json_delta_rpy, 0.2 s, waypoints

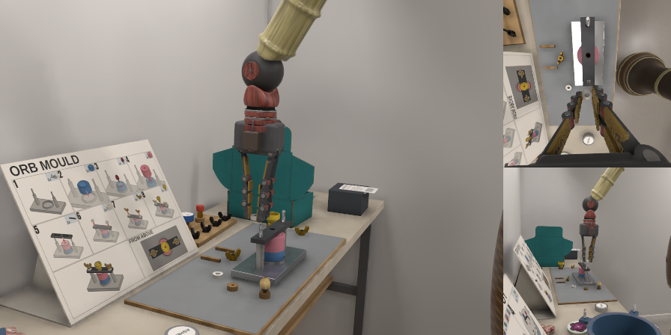R 616 222 982, 0 1 -100, -85 -52 -1, 20. Camera -197 811 1259, 80 -57 -19, -57 -82 4

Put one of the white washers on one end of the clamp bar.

{"arm": {"position": {"x": 4.5, "y": -18.5, "z": -2.8}, "rotation": {"roll": -0.4, "pitch": 0.0, "yaw": 0.0}, "grip": 0.11}}
